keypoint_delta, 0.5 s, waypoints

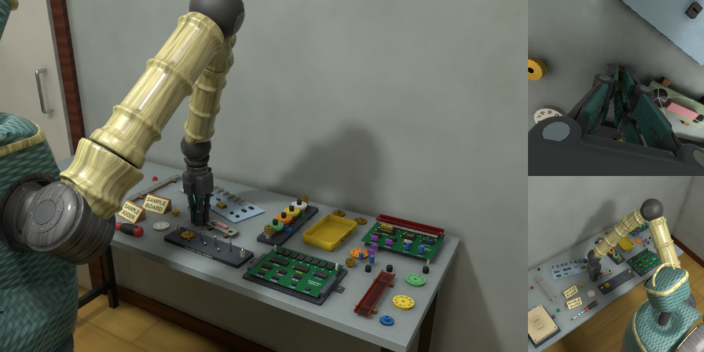R -200 692 1367, 0 100 1, 83 1 -56, 8. Base. Camera 715, 0 38 93, 100 0 0

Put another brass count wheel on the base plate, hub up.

R501458500506499495493499504 B500500500
